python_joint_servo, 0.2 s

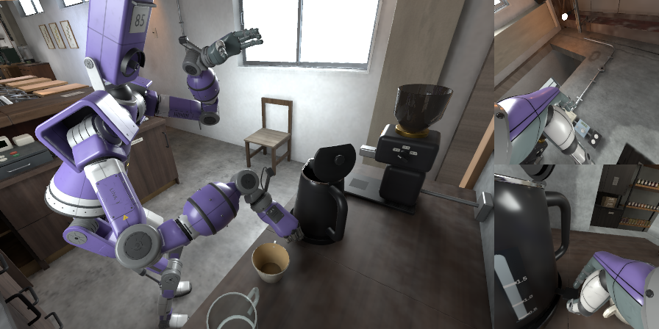R joints 52 47 -26 106 14 -84 100, 572 -346 49, 38 18 -91, 43 -90 0, 14, tips 14 25 125, 16 63 126, 6 44 65, -10 42 58. L joints 94 14 -33 128 19 -67 106, 487 -71 543, 33 -95 -2, -86 -29 -42, 96, tips 15 12 123, 21 -106 124, 4 -106 125, -13 -107 122. Torso joints 400. Camera 395 -815 592, 10 85 -51, 99 -15 -7
right.servo_j([0.907, 0.822, -0.445, 1.848, 0.245, -1.467, 1.745])
right.gripper.move(0.014)
right.move_thumb(0.014, 0.025, 0.125)
right.move_index(0.016, 0.063, 0.126)
right.move_middle(0.006, 0.044, 0.065)
right.move_ring(-0.010, 0.042, 0.058)
left.servo_j([1.633, 0.244, -0.578, 2.236, 0.330, -1.171, 1.846])
left.gripper.move(0.096)
left.move_thumb(0.015, 0.012, 0.123)
left.move_index(0.021, -0.106, 0.124)
left.move_middle(0.004, -0.106, 0.125)
left.move_ring(-0.013, -0.107, 0.122)
torso.move(0.400)

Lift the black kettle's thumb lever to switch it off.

right.servo_j([0.900, 0.879, -0.410, 1.915, 0.294, -1.493, 1.703])
right.gripper.move(0.015)
right.move_thumb(0.014, 0.024, 0.124)
right.move_index(0.015, 0.064, 0.125)
right.move_ring(-0.010, 0.041, 0.058)
